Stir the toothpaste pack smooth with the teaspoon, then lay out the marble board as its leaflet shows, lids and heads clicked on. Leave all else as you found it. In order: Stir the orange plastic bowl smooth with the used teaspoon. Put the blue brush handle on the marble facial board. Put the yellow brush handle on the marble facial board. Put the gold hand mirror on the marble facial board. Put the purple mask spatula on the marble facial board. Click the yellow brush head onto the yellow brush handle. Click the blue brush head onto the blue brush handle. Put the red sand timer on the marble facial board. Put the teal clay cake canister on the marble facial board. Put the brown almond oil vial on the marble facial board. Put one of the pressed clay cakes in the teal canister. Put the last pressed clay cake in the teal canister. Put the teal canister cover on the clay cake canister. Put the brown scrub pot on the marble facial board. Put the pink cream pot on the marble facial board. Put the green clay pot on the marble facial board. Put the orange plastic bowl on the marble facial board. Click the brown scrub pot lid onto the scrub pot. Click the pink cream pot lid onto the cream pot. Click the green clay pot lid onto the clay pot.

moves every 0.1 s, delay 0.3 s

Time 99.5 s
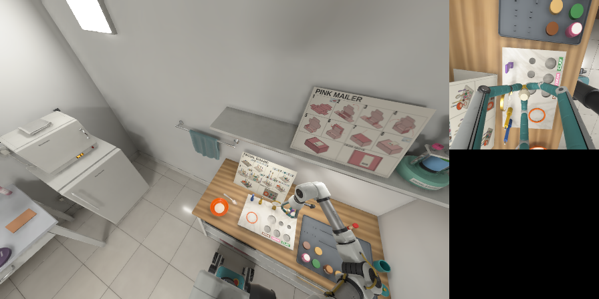C549 R597750335500600500427500432011t500489699i510506699m489507699e630696252

R444500547501460500500
R447505544501461500500
R452510539501463500500
R466516528501471500500t500509497i487495495m513491495
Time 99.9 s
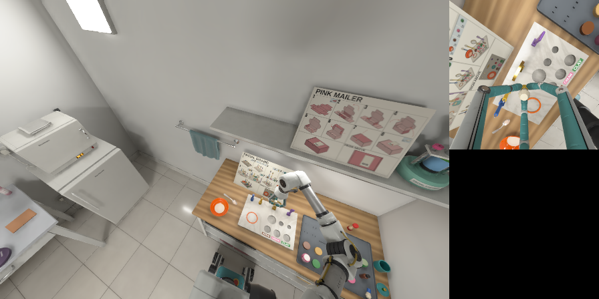C549 R580750350500600501462501407011t500489699i510506699m489507699e622694270

R480518516501479500500
R492514506
hold
R498502499500498500500
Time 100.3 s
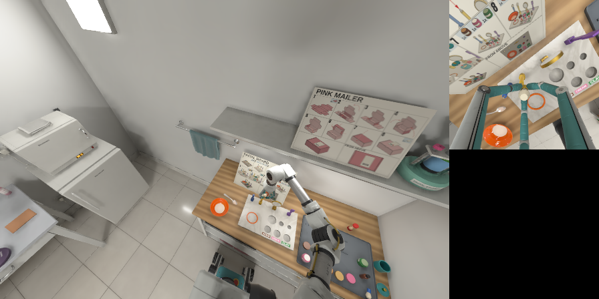C549 R567754362500600501499501400011t500489699i510507699m489507699e611692284

hold
hold
hold
R501501500501500502500
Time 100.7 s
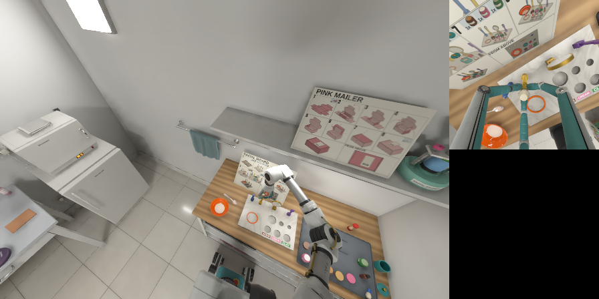C549 R566757363500600501506501400011t500489699i510507699m488506699e610693285

R502503500502500503500i488493495m514492494
R502504500
hold
R499500500501500501500
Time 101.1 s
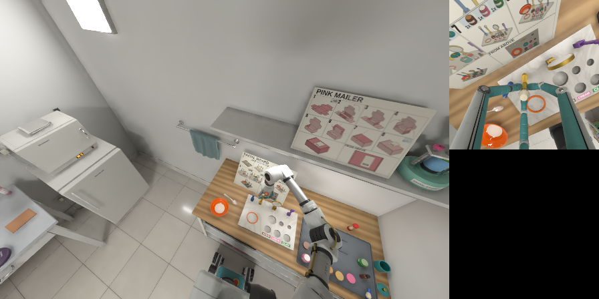C549 R566757363499600501507501400011t500489699i510507699m488506699e610694285

hold
hold
hold
R499500499
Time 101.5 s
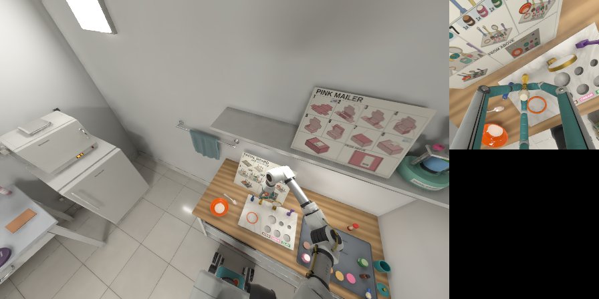C549 R566758363497600503507503400011t500489699i510507699m489507699e611695283

R499502499500500499500
R499504499
R499505499
R498505499
R498506499
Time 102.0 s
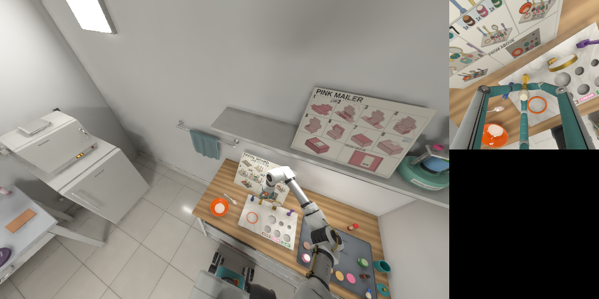C549 R566758363497600503507503400011t500489699i510507699m489507699e611695283

R499506499
hold
R499498499
hold
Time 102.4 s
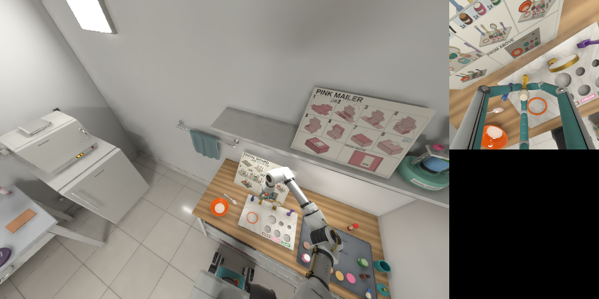C549 R566760363497600503507503400011t500489699i510506699m489507699e610695283

hold
hold
hold
hold
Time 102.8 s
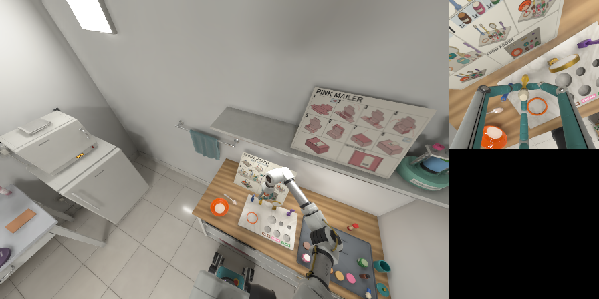C549 R566760363497600503507503400011t500489699i510506698m489507699e610696283

hold
R499503499t499511496i486492494m518490493
R499507499t499518493i477487489m526485488
R499511499t499519492i475487488m527484487
R500513499t499519493
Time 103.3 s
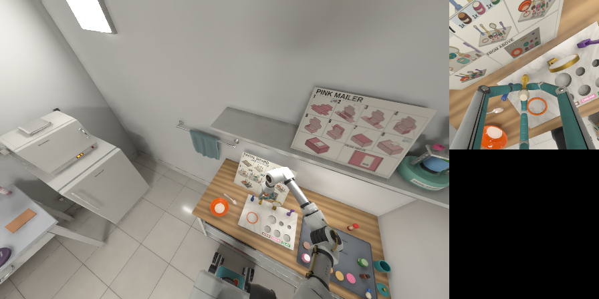C549 R566760363497600503507503400011t500489699i510506698m489507699e610695283

R499512499t499518493m528483486
Rt499518493m527484487
R499509499
hold
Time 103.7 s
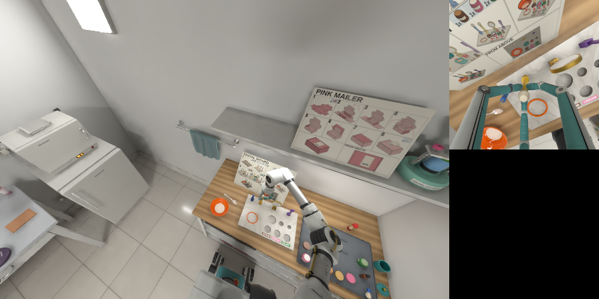C549 R566762364497600503507503400009t500490698i509505698m489507699e611696283

hold
R500503499t500509497i487494496m514492495
R500499499t500500501i500500501m500500501
Rt500499500i501500500m499500500
R499499499t500499500i501501500m499501500
Rt500498499i501501499m499501499
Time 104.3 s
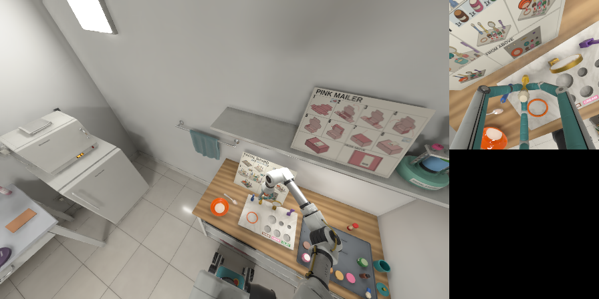C549 R567762364497600503507503400010t500490698i509505698m489507698e611696284

R498497498t500498500i502501500m499501500
R498491499t500492500i506503500m494503500
R499482498t500495501i504502501m497502501
R502466496500503500500t500491501i508505501m493504500
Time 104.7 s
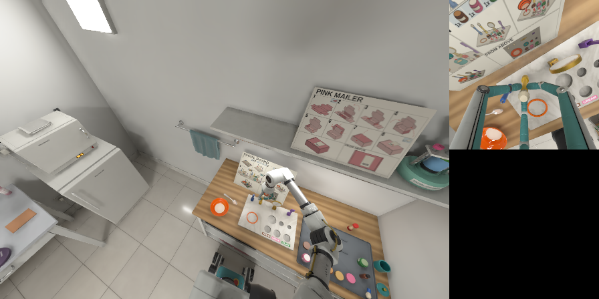C549 R567762363497600503507503400015t500488698i511507698m486508699e610696283

R508455490500506500500t500493501i506504501m495502500
R522460477500513500500m496502500
R536474463499519501500i503501500
R547489452499523501500
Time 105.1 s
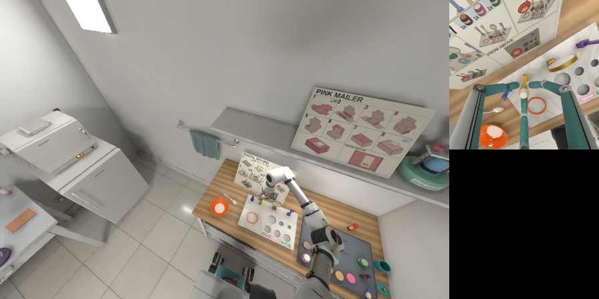C549 R567758363497600503506503400027t500480699i517510699m482511699e611694283

R552496447499525501500
R553499446499526501500
R552500446499526501500
R552500446498526501500
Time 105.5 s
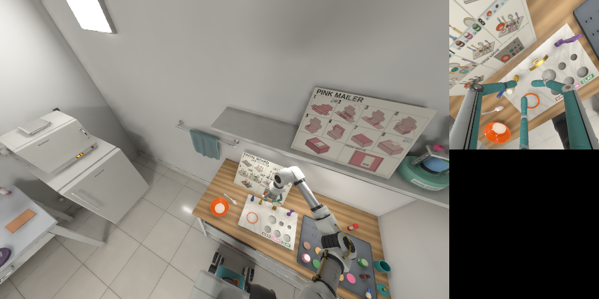C549 R576748354497600503489503401038t500475699i522513699m478513699e620691274

R552500446498526501500
R552500446498526501500
R553500446499526501500
R553500446499526501500
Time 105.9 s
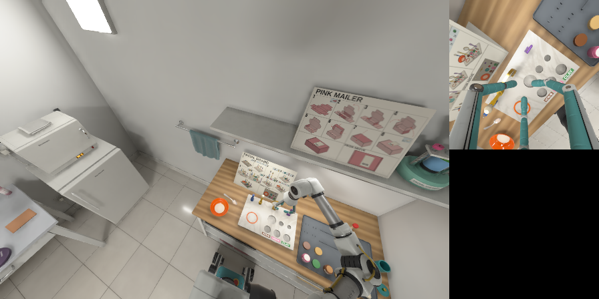C549 R593748337497600504462502408038t500475699i523513699m478513699e631691255

R553500446499526501500
R552499446498526502500
R552499446498526502500
R553499447499526501500
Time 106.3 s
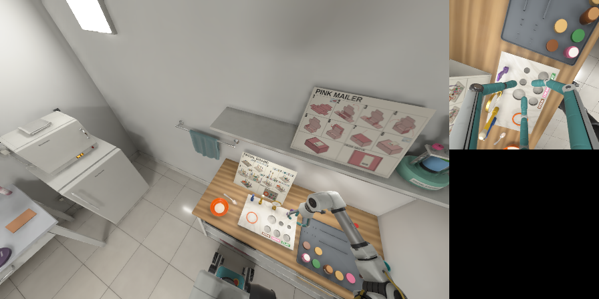C549 R609749321496600503437500422038t500475699i523513699m478513699e638687234

R553499447499526501500
R553499446499526501500
R553499446499526501500
R553500446499526501500
